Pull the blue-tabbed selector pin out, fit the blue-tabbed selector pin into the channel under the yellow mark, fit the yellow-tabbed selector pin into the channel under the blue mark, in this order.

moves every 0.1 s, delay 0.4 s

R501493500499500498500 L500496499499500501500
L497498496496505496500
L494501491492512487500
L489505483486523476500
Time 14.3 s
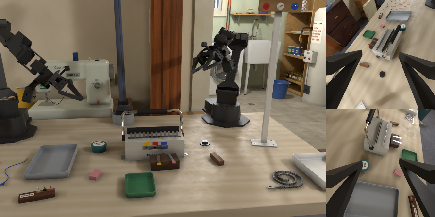C517 R431562487576565504528473408066 L529547529445558440448533579066

L484508476480534466500
L481511471476543460500
L481512468475548458500
L480512468475551458500
L480512467475553459500
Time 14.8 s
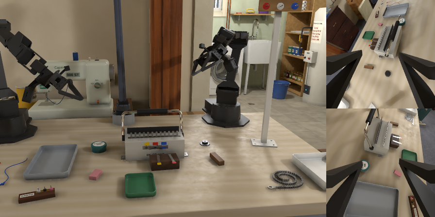C517 R431562487576565504528473408066 L528549526446561442466547582066

L479512468476555461500
L478513468477556463500
L478513469479558465500
L478512468480559467500
L479512468481561469500
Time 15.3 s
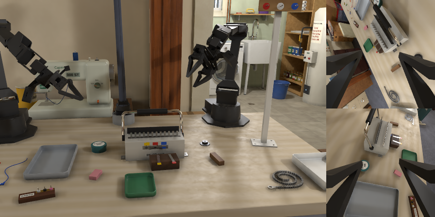C517 R431562487576565504528473408066 L521555515450574455552567553066

L480513467482562470500
L480514467483563472500
L479515467484565474500
L479515467486566477500
L480516467488567479500
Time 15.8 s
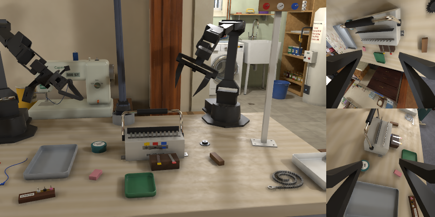C517 R431562487576565504528473408066 L514561503459586470590534474066

L481516468490567480500
L482516469491568482500
L481516471493569484500
L481516472495570486500
L481518474497570488500
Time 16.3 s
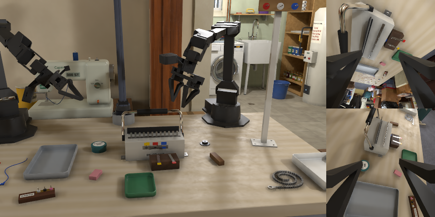C517 R431562487576565504528473408066 L507569491470594485537497407066

L482521476499570490500
L484525480501570493500
L486528484503570495500
L489531489504559496500
L492534493503540498500
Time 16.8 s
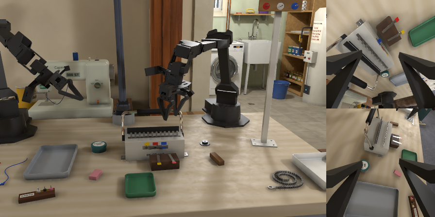C517 R431562487576565504528473408066 L500577480484599501443492418066

L494531496502522499500
L496524496
L496514496
L497506497
L498501499499501500500
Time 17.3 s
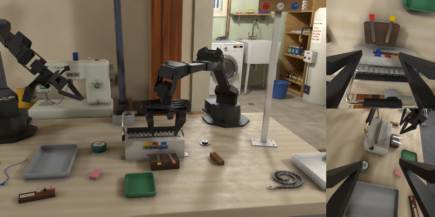C517 R431562487576565504528473408066 L497591475498599514401500484066

hold
L498497499499501500493
L499491500498500502500
L500483501497499503484
L501482504498499504500
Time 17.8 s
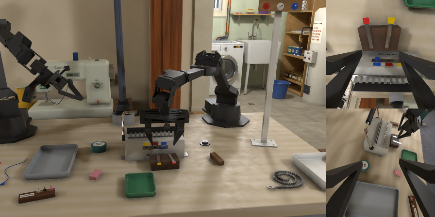C517 R431562487576565504528473408066 L496597474499599515401500489066

L501483506498498504484
L501485508498498504500
L499489511498498503490
L498489512498499503500
L497486511
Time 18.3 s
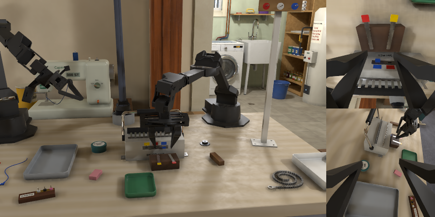C517 R431562487576565504528473408066 L496600476499598517401501489042

L496481508
L496478505
hold
hold
hold
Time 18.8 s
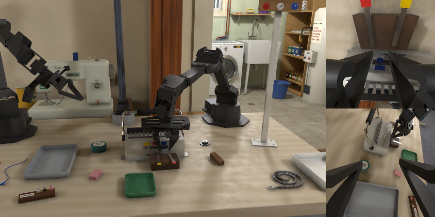C517 R431562487576565504528473408066 L497605480499598520401501488027

hold
L496476499496500503496
L495476499496500503472
hold
hold
L496476499
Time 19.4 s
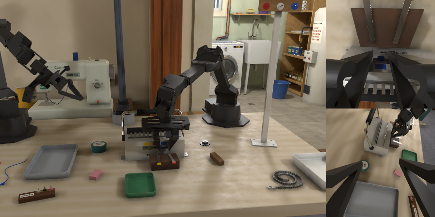C517 R431562487576565504528473408066 L497605482499598520401501488027

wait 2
L499484496497500502500
L501489493
L501484490493500502500
L500478486487500502500
L501476482483500501500
L501476480480500501500
L501476480480500501500
L501476480480499501500
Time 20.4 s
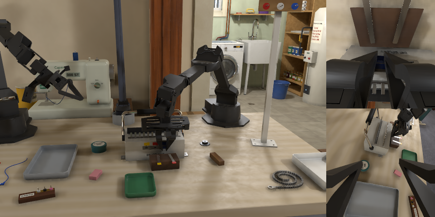C517 R431562487576565504528473408066 L497605482499598520401501488011

L501476480480499501500
L501477479481499501500
L501484478486500501500
L501491477492500500500
L502492477
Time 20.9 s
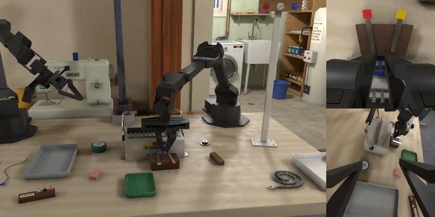C517 R431562487576565504528473408066 L497605477501600503401501488011

L502494476
L502494477
L501492479
L501491481
L500490485
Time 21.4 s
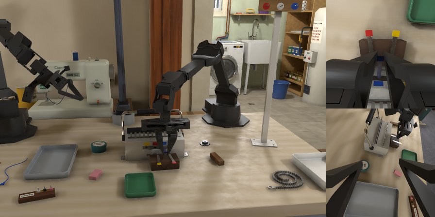C517 R431562487576565504528473408066 L498604470502599490401501488011

L500491489
hold
hold
hold
L486491495
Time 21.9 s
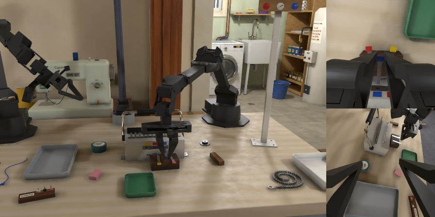C517 R431562487576565504528473408066 L499604464502599489401501488011

L472491494498499501500
L459492495
L455492497497499501500
L465484500496500502500
L478474502495500503500
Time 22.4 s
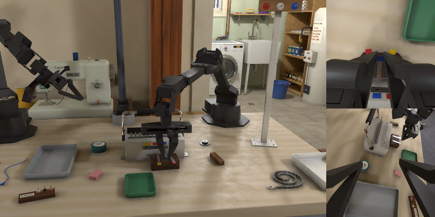C517 R431562487576565504528473408066 L498604462502599489401501487011

L488472502
L493475502
hold
hold
hold
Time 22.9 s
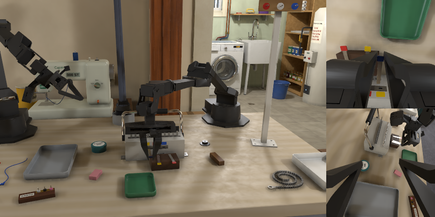C517 R431562487576565504528473408066 L486603462502599488401500486011

hold
L496472501
L495473504496500504500
L493472506
L493469505
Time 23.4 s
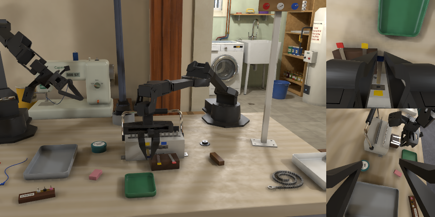C517 R431562487576565504528473408066 L485604463503599489401501486011

hold
hold
hold
hold
hold
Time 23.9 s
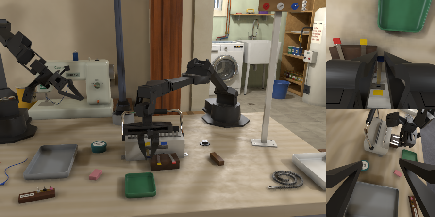C517 R431562487576565504528473408066 L484605465503599489401501486011

L496468498496500504500
L496467499
L496466499
L496466498
hold
hold
L496466498
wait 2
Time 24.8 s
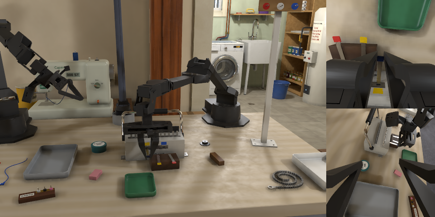C517 R431562487576565504528473408066 L484605466503599490401502486011

L496465498
L496464498
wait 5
L495465494493501504500
L495464491491502504500
L495463489490503504500
L495462490
L495463496494501505500
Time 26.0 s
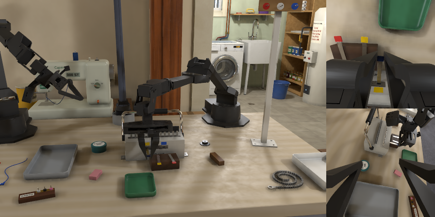C517 R431562487576565504528473408066 L484605466503599490401502486011

L495464500496501505500
hold
L496466500
hold
hold
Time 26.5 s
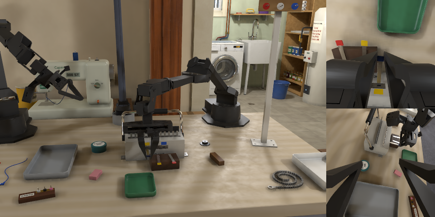C517 R431562487576565504528473408066 L484604465503599487401501488011

hold
L497470500496500504500
L497471500497500503500
L497471500
hold
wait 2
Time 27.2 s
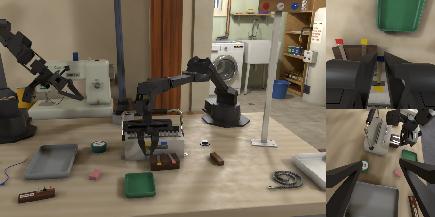C517 R431562487576565504528473408066 L484603465502599488401501488011

hold
L497483494498500503500
L499492489499500502500
L500497487500500501500
L502501488
L498486495498499502500
L495473501496499504500
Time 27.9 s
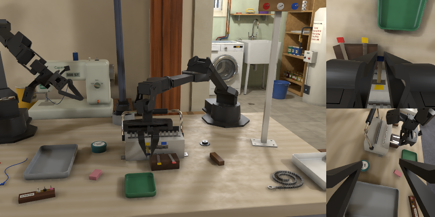C517 R431562487576565504528473408066 L484602466502599488401501488011

L493468504
L493462503494500505500
L494463502
hold
hold
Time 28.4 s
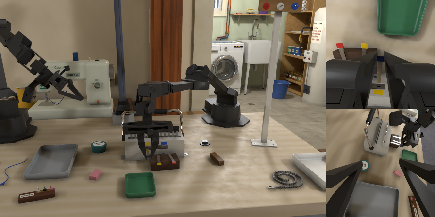C517 R431562487576565504528473408066 L485605463503600491401502487011

hold
hold
hold
hold
hold
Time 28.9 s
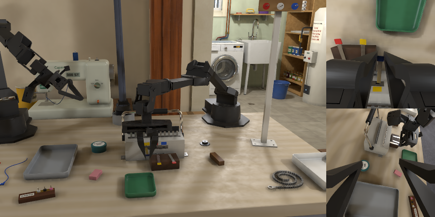C517 R431562487576565504528473408066 L484604465502599490401501487011

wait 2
L497469499
L497470501
L497471502
L496471502
L496471502496500504500
L495470502
L495470502
hold
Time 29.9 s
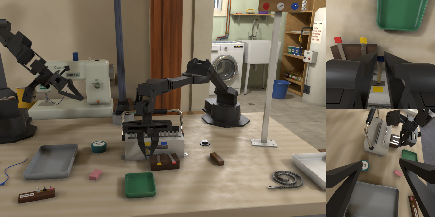C517 R431562487576565504528473408066 L484604466502599490401501487011

hold
hold
L497481498499500503500
L498489498501500502500
L496482498500500503500
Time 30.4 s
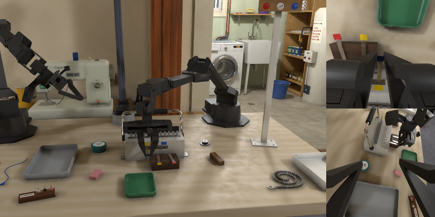C517 R431562487576565504528473408066 L484604467503600491401501487011

L495478499498500504500
L494476500
L493477503
L492477508498500504500
L492478513501500504500
L493484514505500503500
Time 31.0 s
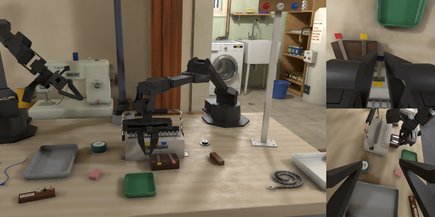C517 R431562487576565504528473408066 L484603467502600492401501487011

L495492514510500503500
L495494515512500503500
L495496517515500503500
L494495517515500504500
L494493518514500504500
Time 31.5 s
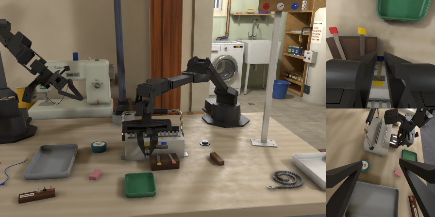C517 R431562487576565504528473408066 L483605470502600496401501487011

L491484519510500505500
L488474520505501505500
L488472517501501505500
L488470515
L488471512
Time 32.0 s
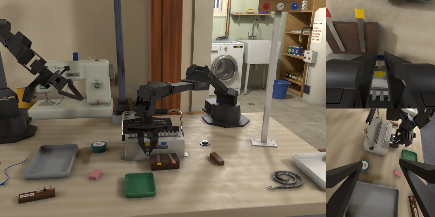C517 R431562487576565504528473408066 L483605475499599514401501486011

hold
hold
L491471502496501504510
L493471499495500504519
L495471496
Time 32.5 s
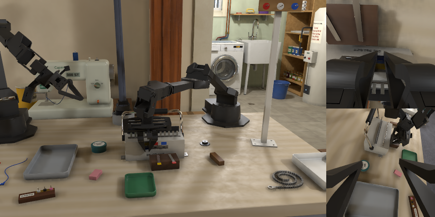C517 R431562487576565504528473408066 L482605480499598522401502486011

hold
hold
hold
hold
L499478489494500503500
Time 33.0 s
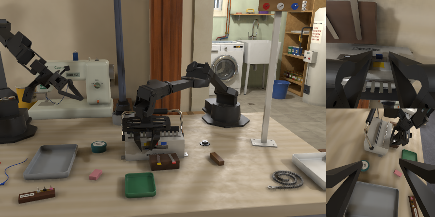C517 R431562487576565504528473408066 L482605481498598521401501486030

L502479481493500502503
L507476474490500502500
L512478472488500501500
L514474471486500502500
L514467469483500503500
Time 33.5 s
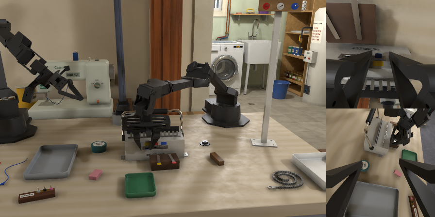C517 R431562487576565504528473408066 L481603480497598519401500486030

L518474465483500500500
L523481460483499498503
L523480462483499498500
L519475468483500500500
L512475479487500502500
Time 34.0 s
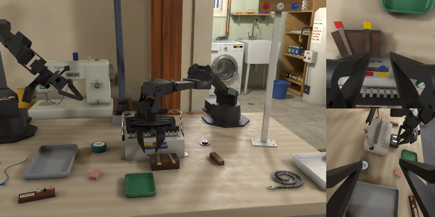C517 R431562487576565504528473408066 L486602470498600507401499486033

hold
hold
hold
hold
hold
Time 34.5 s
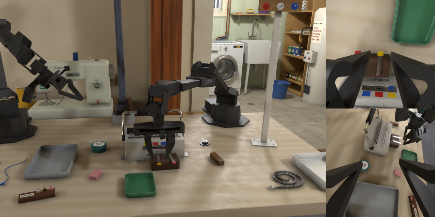C517 R431562487576565504528473408066 L493603460503600492401502486036

L497471497494501503500
L494474498494503503496
L493477499495504503500
L493480500495505503494
L494483499495504503500
L495484498495504503500
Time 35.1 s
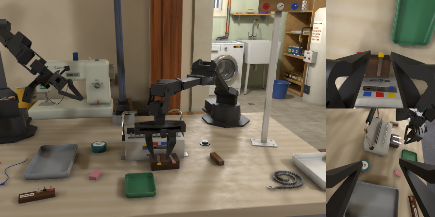C517 R431562487576565504528473408066 L494602459502600491401501486036

L495481498
L496478497
L496475497
hold
hold
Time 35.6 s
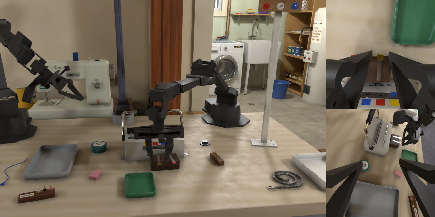C517 R431562487576565504528473408066 L493607460502600491400502491029

hold
L498470495495500504495
L499470495495500504471
hold
L499470494
hold
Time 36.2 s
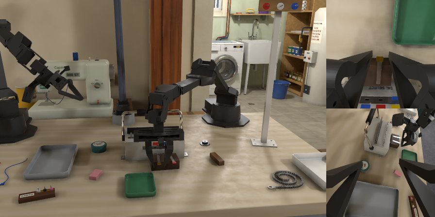C517 R431562487576565504528473408066 L493609460502600491400502492029

hold
hold
L501454493495498504500
L505443492494496504500
L514450493494494503500
L521465495494494503500
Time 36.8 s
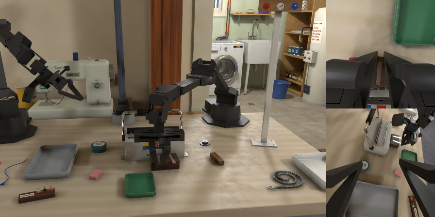C517 R431562487576565504528473408066 L493609460502600491400501492011

L518474500
L510477504
L502474505
L498471503
hold
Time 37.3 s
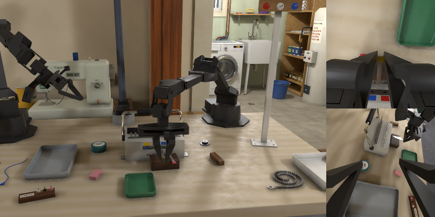C517 R431562487576565504528473408066 L497604460503600491401501487011

hold
hold
hold
L496471501495500504500
L495471505
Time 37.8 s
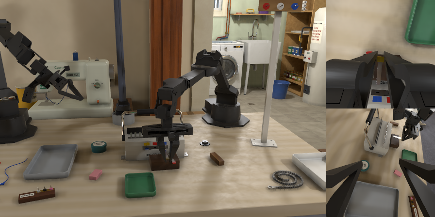C517 R431562487576565504528473408066 L499606462503600491401502485011

L494470509
L494470510496500504500
L494470508
L495471505
hold
hold
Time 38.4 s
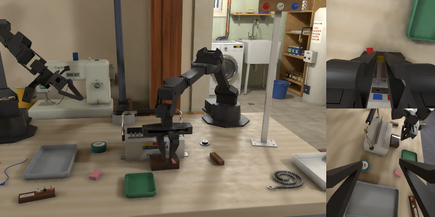C517 R431562487576565504528473408066 L499606464503600491401501485011

hold
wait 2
L495473499
L495474501
L495475502
L495475502
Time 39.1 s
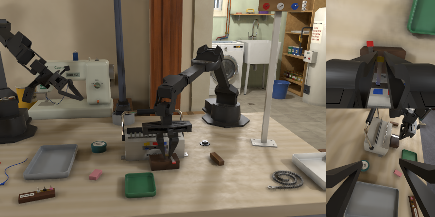C517 R431562487576565504528473408066 L499605467503600492401501485011

L495475502
L495474503
hold
L495474501495501503500
hold
hold
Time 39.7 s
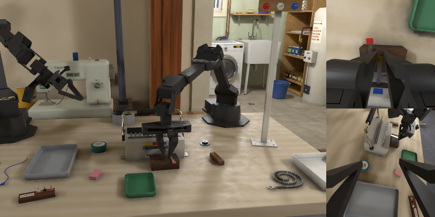C517 R431562487576565504528473408066 L499606468502600492401501485011

L495474500
L494474502
L492474506
L492475509497500504500
L493483511502500503500
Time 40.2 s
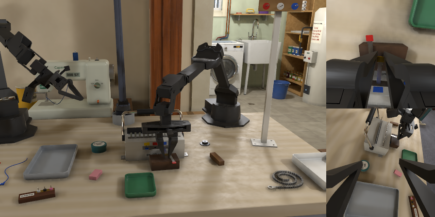C517 R431562487576565504528473408066 L498606469502600492401501486011

L495491512508500503500
L495493515512500503500
L495494514513500503500
L495495514513500503500
L495494513513500503500
